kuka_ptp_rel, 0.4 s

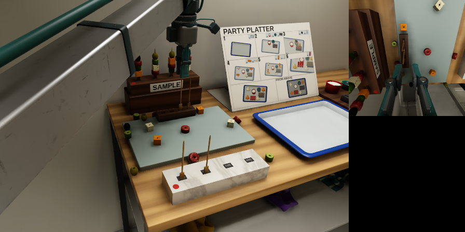R joints 44 102 252 230 0 -102 47, 706 -644 178, -1 0 -100, -100 2 1, 18. Torso joints 579. Base. Camera 70 -347 442, 79 -34 -52, -38 -92 3

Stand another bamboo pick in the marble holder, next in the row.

PTP_REL {A1 -0.06, A2 -0.05, A3 0.7, A4 0.7, A5 0.00, A6 0.03, A7 0.06}
